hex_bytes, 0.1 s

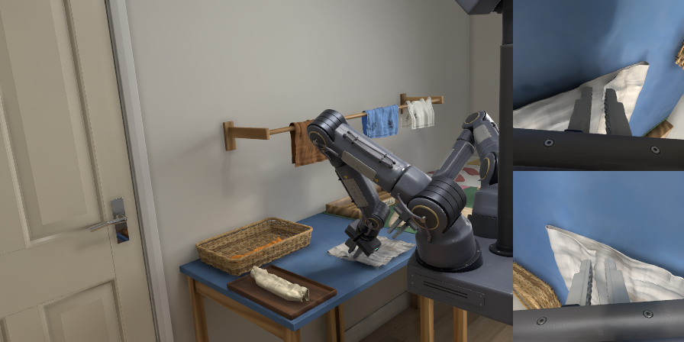R 453 597 1558, -60 76 27, 49 61 -63, 14. L 276 595 1406, -20 76 61, -53 -61 59, 14. Base. Camera 631, -2 20 98, 100 9 0

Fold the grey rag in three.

8038027FA800800800DF9800800800800800800E01800800800
